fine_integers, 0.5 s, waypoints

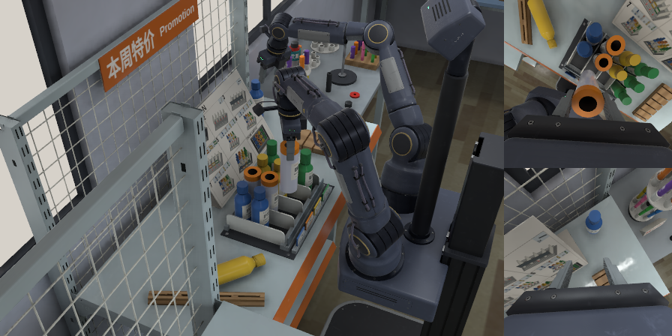R 612 -371 248, 26 -13 -96, -47 -88 0, 58. L 361 50 297, 0 0 -100, 47 -88 0, 52. Base. Camera -113 1234 1278, 35 -69 -64, -90 -43 -2
61192,-37096,24807,29565,-7316,4348,5810,36053,5016,29650,-30441,-7647,41,5203,0,0,0

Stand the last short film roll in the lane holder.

68546,-44009,19847,29226,-7066,5525,5810,36730,3390,22351,-30474,-7625,53,4199,1,7,-2
